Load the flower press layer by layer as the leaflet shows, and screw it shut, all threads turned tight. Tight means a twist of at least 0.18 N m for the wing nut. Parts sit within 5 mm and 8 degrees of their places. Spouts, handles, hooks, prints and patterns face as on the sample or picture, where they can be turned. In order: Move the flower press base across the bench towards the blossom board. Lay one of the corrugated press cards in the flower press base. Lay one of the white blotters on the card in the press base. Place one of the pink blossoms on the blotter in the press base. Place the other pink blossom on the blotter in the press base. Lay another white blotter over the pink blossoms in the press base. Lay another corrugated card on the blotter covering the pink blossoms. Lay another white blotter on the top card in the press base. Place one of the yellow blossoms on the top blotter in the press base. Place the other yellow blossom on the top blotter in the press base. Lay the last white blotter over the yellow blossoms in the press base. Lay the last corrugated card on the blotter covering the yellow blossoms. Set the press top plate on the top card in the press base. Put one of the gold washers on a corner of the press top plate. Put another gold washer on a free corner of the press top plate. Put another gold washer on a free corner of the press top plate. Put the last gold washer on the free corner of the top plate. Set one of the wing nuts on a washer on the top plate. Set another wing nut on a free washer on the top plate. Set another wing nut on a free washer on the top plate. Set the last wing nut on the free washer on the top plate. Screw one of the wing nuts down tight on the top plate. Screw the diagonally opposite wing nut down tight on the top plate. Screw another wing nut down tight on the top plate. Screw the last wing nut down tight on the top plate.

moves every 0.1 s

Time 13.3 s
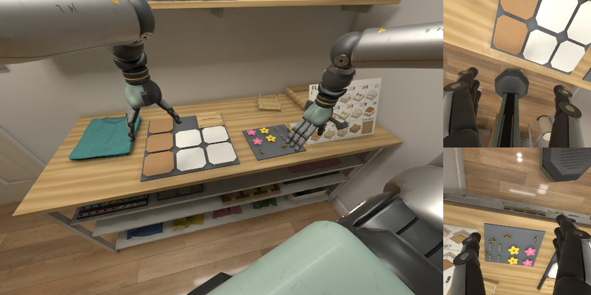C545 R583604367499600500411499454126t500425645i523574647m500574647r477574647e613510300 L447581354500600500589499546126t500576645i523426647m500426647r477426647e436506276 E473545

R500499498 L500499498
L500500498
Re499499504 Le500500502
R499499499e500497505 L499500498e497497503
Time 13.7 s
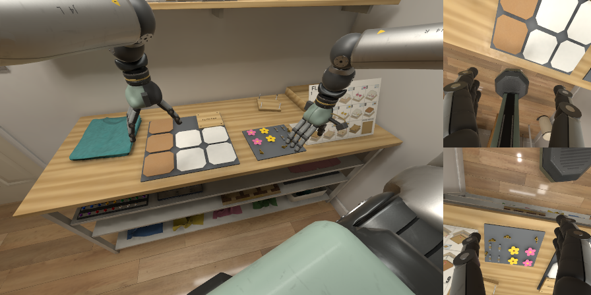C545 R583604366499600500411499455126t500425645i523574647m500574647r477574647e613510300 L448581354500600500589500546126t500576645i523426647m500426647r477426647e436506276 E473545

Re501495506 Le496495504
Re501494506 Le495494504
R500500498e501493506 L499500498e495493504
Re501492507 Le494492505
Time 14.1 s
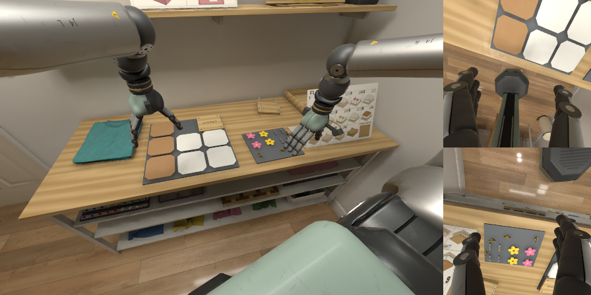C545 R583611367499600500411499455126t500425645i523574647m500574647r477574647e614514302 L447588354500600500589500546126t500576645i523426647m500426647r477426647e433509277 E473545

Re502491508 Le494491506
Re501491508 Le494490506
R499499499e501491508 Le495491506
Re501491507 Le497492505
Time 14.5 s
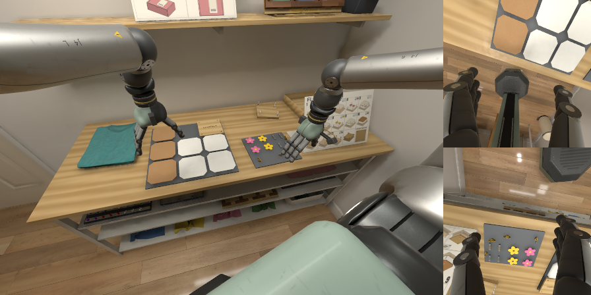C545 R583620367499600500411499455126t500425645i523574647m500574647r477574647e615519305 L447597354501600500589499546126t500576645i523426647m500426647r477426647e429513279 E473545

Re500492506 Le498493505
Re500493506 Le498494505
Re500494505 L499498498e499494504
R499498498e500496504 Le500496504
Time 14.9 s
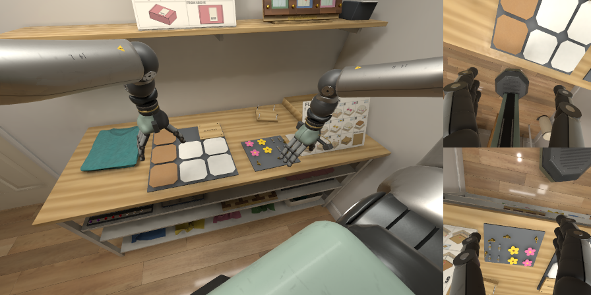C545 R583627366499600500411499455126t500425645i523574647m500574647r477574647e616521307 L447603353501600500589499546126t500576645i523426647m500426647r477426647e427516280 E473545

Re500497503
hold
L500499498
R500498498
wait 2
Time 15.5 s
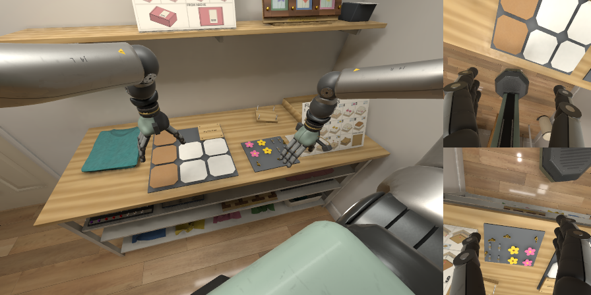C545 R583628366499600500411499455126t500425645i523574647m500574647r477574647e616522307 L447605354501600500589499546126t500576645i523426647m500426647r477426647e426516281 E473545

hold
Rt500497499i500503499m500503499r500503499
Rt500489493i500511494m500511494r500511494
Rt500480486i500521488m500521488r500521488
Rt500477482i500524484m500524484r500524484
Rt500481485i500518487m500518487r500518487
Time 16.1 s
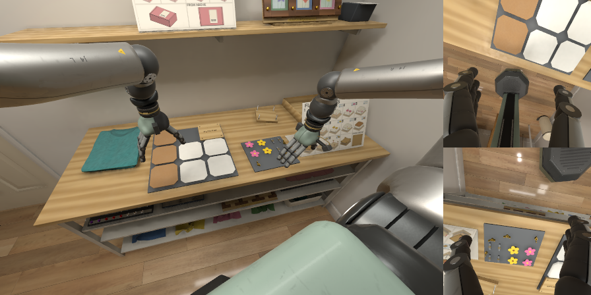C545 R583628366499600500411499455126t500412637i523589639m500589639r477589639e616522307 L447605354501600500589499546126t500576645i523426647m500426647r477426647e426516281 E473545

hold
hold
hold
hold
Rt500500499 Lt500503499i500497499m500497499r500497499
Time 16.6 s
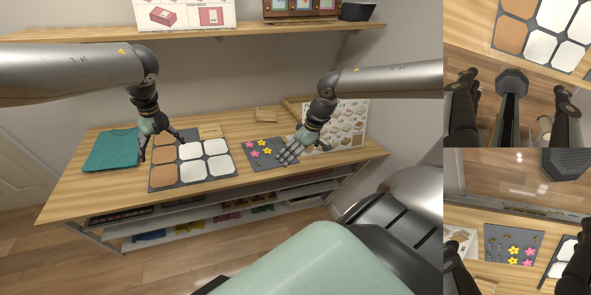C545 R583628367499600500411499455126t500397625i523601629m500601629r477601629e616522307 L447605354501600500589499546126t500576645i523426647m500426647r477426647e426516281 E473545

Lt500511494i500489495m500489495r500489495
Lt500519487i500480488m500480488r500480488
Lt500521483i500480487m500480487r500480487
Lt500518485i500482487m500482487r500482487
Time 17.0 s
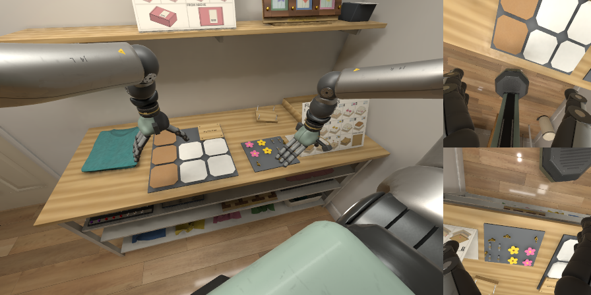C545 R583628367499600500411499455126t500398625i523601629m500601629r477601629e616522307 L447605354501600500589499546126t500593633i523406635m500406635r477406635e426516281 E473545

hold
Lt500507494i500494495m500494495r500494495
hold
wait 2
R501499498
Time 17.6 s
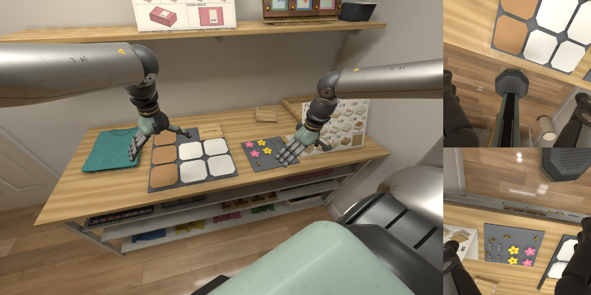C545 R583628367499600500411499455126t500398625i523601629m500601629r477601629e616522307 L447605354501600500589499546126t500602625i523398629m500398629r477398629e426516281 E473545

R503500498501502500500
R504500498501503501500
R504500497500504501500
R506502496500505501500
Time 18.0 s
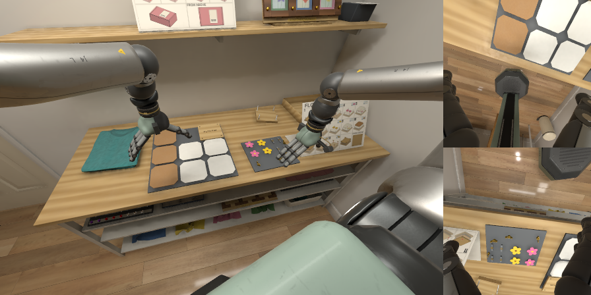C545 R585628366499600500409499458126t500398625i523601629m500601629r477601629e617523306 L447604354501600500589499546126t500603625i523398628m500398628r477398628e426516281 E473545

R507503496501506502500e507509496
R507504496501506502500e509513495
R507505496500507502500e509515496
R506507495500508502500e508515496
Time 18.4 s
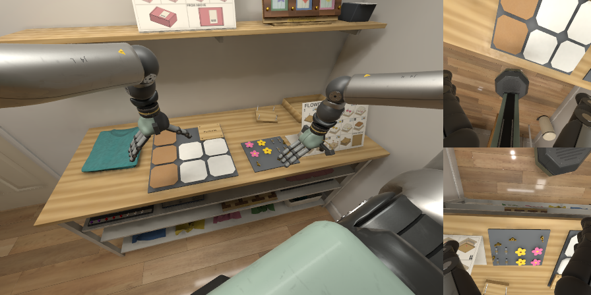C545 R588631365496600501406496467126t500398625i523601629m500601629r477601629e621527303 L447605354501600500589499546126t500603625i523398628m500398628r477398628e426516281 E473545

R505508495500508502500e508516496
R503510494499508503500e508520497
R500511494499508503500e508521497
R498513494499508503500e507522498
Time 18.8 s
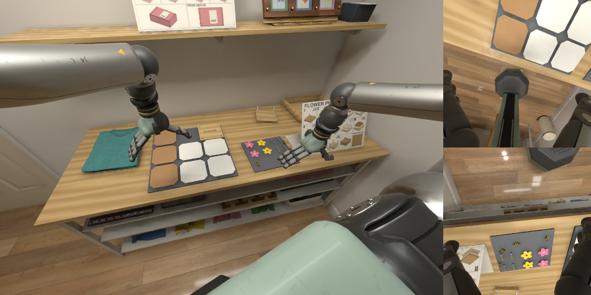C545 R589636364491600501402492480126t500398625i523601629m500601629r477601629e625534301 L447605354501600500589499546126t500603625i523398628m500398628r477398628e426516281 E473545

R495514495499508503500e506523499
R492515496498507503500e504525502
R488515496498507503500e502526504
R485514497498506503500e500527506
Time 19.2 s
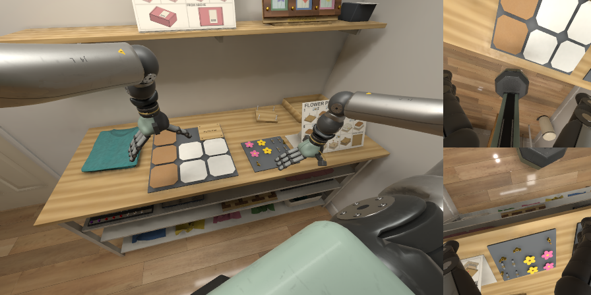C545 R586643362486599499401486491126t500398625i523601629m500601629r477601629e626543301 L447605354501600500589499546126t500603625i523398628m500398628r477398628e426516281 E473545

R482514498498505503500e499527508
R479514500498504503500e496525511
R477511501498503502500e493522512
R475510502498503501500e492523514
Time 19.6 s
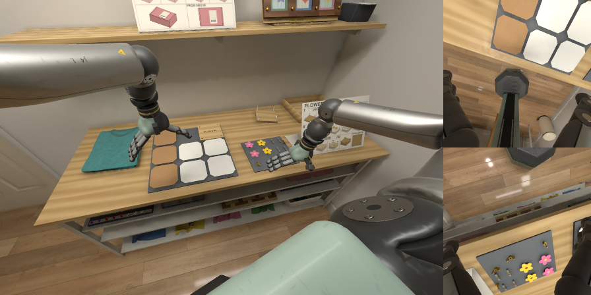C545 R579649362482598497402482498126t500398625i523601629m500601629r477601629e625554304 L447605354501600500589499546126t500603625i523398628m500398628r477398628e426516281 E473545

R473508504499502501500e490521516
R473505505e488517518
R474502506500500499500e486512519
R474501507500501499500e484508522
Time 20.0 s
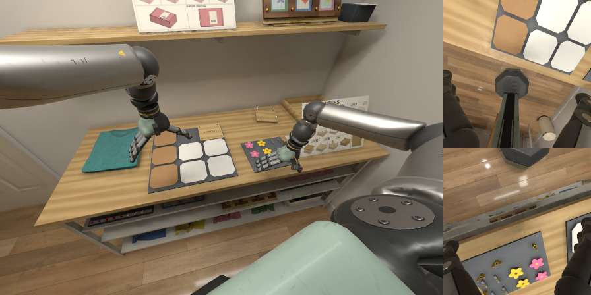C545 R566653365482598495402482501126t500398625i523601629m500601629r477601629e620561311 L447605353501600500589499546126t500603625i523398628m500398628r477398628e426517281 E473545

R476498507500502498500e484503520
R477496507499503498500e483501520
R481495506499505498500e484500518
R484494506499506497500e484497517
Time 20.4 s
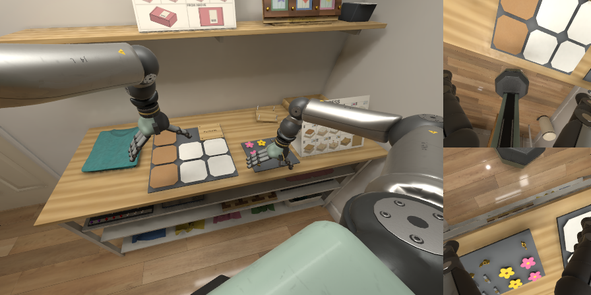C545 R556652368484599495401485506126t500398625i523601629m500601629r477601629e614561319 L447605353501600500589499546126t500603625i523398628m500398628r477398628e427516280 E473545

R486493506499506497500e484493517
R488492507500507497500e485492516
R491490508500507496500e485491515
R494489507500506496500e486490514
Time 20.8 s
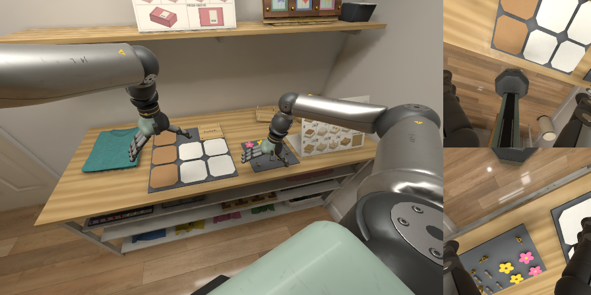C545 R551649371488599495402489515126t500398625i523601629m500601629r477601629e608557325 L448605353501600500589499546126t500603625i523398628m500398628r477398628e426516280 E473545

R495489507501506496500e488488510
R497489507501506496500e489489510
R498489507501505496500e489490509
R499489507502504496500e491488507
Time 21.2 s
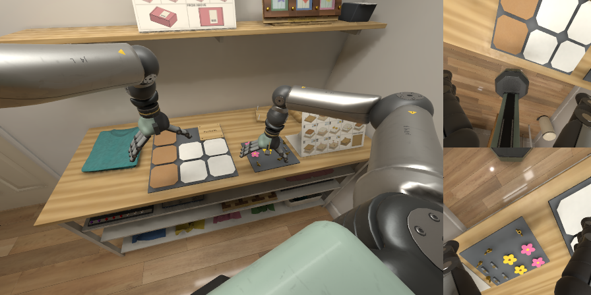C545 R550644376494600497403495525126t500398625i523601629m500601629r477601629e603552328 L448605353501600500589499546126t500603625i523398628m500398628r477398628e427516280 E473545

R500490506502504497500e490490506
R501491505502504497500e492491505
R501492504501503497500
R500494502501502498500
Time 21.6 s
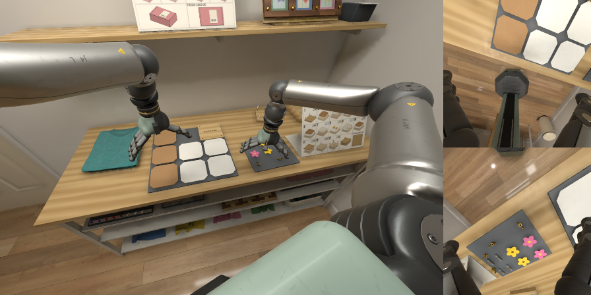C545 R550641379499600499405499530126t500398625i523601629m500601629r477601629e601548330 L448605353501600500589499546126t500603625i523398628m500398628r477398628e427516280 E473545

R500496501501502499500
R500497500
hold
hold
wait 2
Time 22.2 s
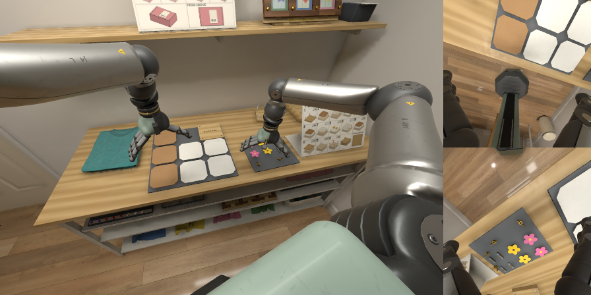C545 R550640380500600500405500531126t500398625i523601629m500601629r477601629e601548330 L448605353501600500589499546126t500603625i523398628m500398628r477398628e427516280 E473545

R499497497
hold
hold
hold
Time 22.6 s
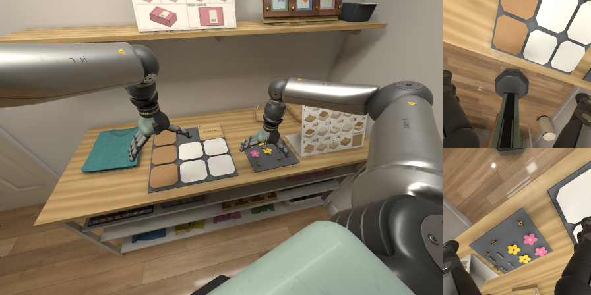C545 R550639379500600500405500531126t500398625i523601629m500601629r477601629e601548330 L448605353501600500589499546126t500603625i523398628m500398628r477398628e427516280 E473545

B501498501
B503492503
B506484506
B510476510
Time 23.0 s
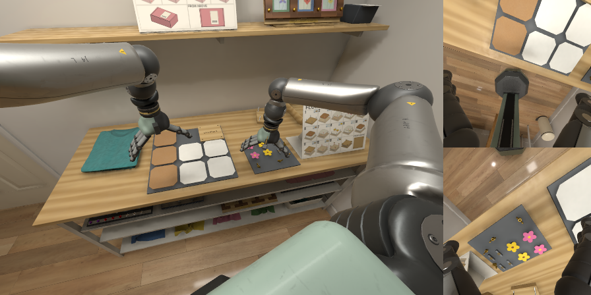C545 R551639380500600500405500531126t500398625i523601629m500601629r477601629e601548330 L448604354501600501589499546126t500603625i523398628m500398628r477398628e427516281 E473545

B513468513
B515461515
B518454518
B521450521
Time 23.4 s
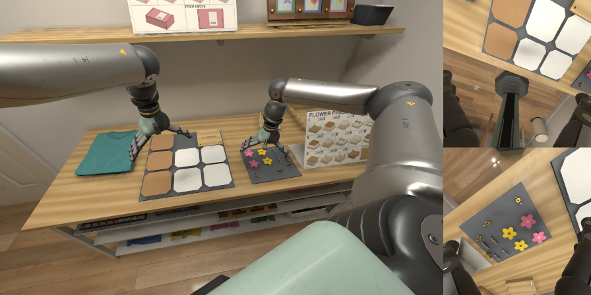C545 R551639380500600500405500531126t500398625i523601629m500601629r477601629e600548328 L448605354501600500589499546126t500603625i523398628m500398628r477398628e426516280 E473545

B522446522
B524442523
B524441524
B524441524
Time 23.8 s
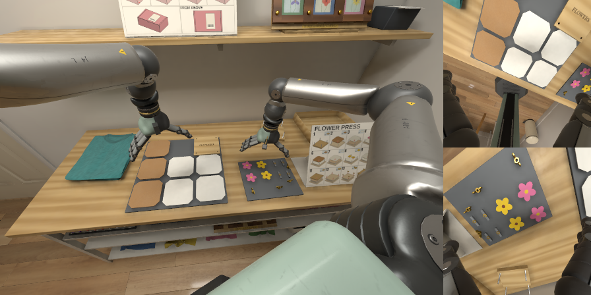C545 R550640379500600500405500531126t500398625i523601629m500601629r477601629e600548330 L448605354501600500589499546126t500603625i523398628m500398628r477398628e427516281 E473545

B524441524
B524444523
B523446522
B520449521
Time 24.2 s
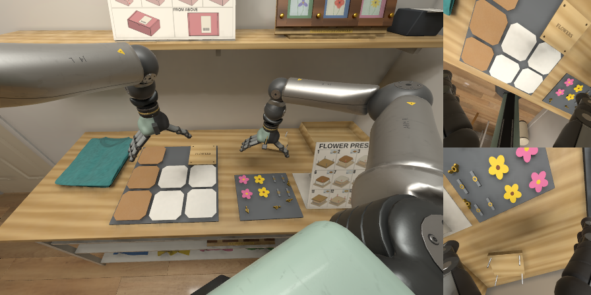C545 R550640379500600500405500531126t500398625i523601629m500601629r477601629e599548327 L447605353501600500589499546126t500603625i523398628m500398628r477398628e425516278 E473545

B518455519
B516461516
B513469512
B509476510
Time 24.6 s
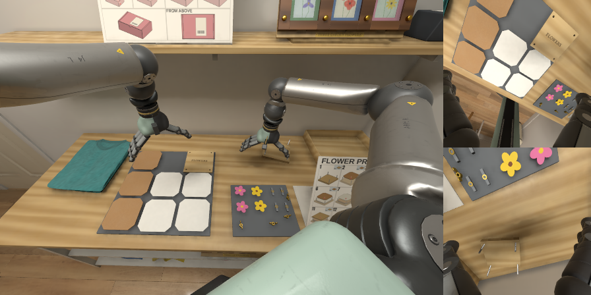C545 R550640379500600500405500531126t500398625i523601629m500601629r477601629e599548328 L447605353501600500589500546126t500603625i523398628m500398628r477398628e425516279 E473545

B506484506
B503492503
hold
hold
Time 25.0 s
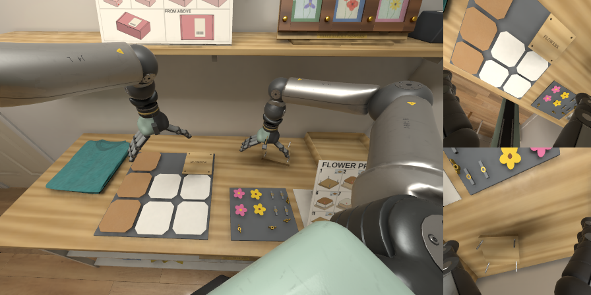C545 R550639379500600500405500531126t500398625i523601629m500601629r477601629e600547329 L447605353501600500589499546126t500603625i523398628m500398628r477398628e425516280 E473545

hold
hold
hold
hold
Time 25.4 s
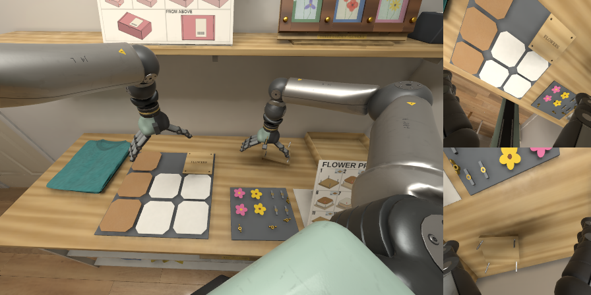C545 R550640379500600500405500531126t500398625i523601629m500601629r477601629e601548330 L448605353501600500589499546126t500603625i523398628m500398628r477398628e427516280 E473545

hold
hold
hold
L499499498
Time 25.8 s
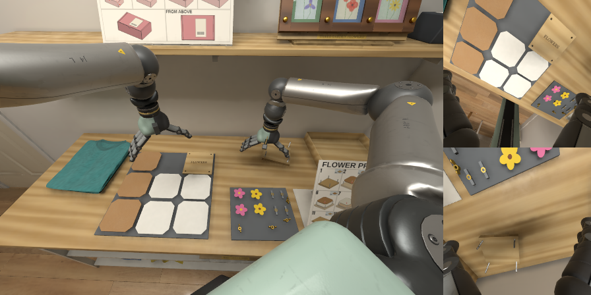C545 R550639379500600500405500531126t500398625i523601629m500601629r477601629e601548330 L448605353501600500589499546126t500603625i523398628m500398628r477398628e427516280 E473545

R502500501t500503504i500496503m500496503r500496503 L496500497500497500500t500496504i500504503m500504503r500504503
R507502506t500504505i500494504m500494504r500494504e497497502 L491503495500493500500t500492507i500508505m500508505r500508505
R511504510t500505504e497496502 L482508491500486500500t500489509i500511507m500511507r500511507
R514504513t500507506i500495503m500495503r500495503e495498503 L471513486500478500500t500488509i500512507m500512507r500512507
